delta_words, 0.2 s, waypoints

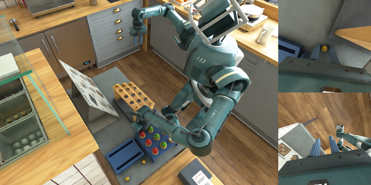R -17 748 1075, -1 100 0, 95 1 31, 29. L -12 949 509, -13 98 11, 67 1 74, 29. Base. Camera 966, -1 77 64, 100 1 0

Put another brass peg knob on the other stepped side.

R tipright 1 L up 1 close 29 B500500500
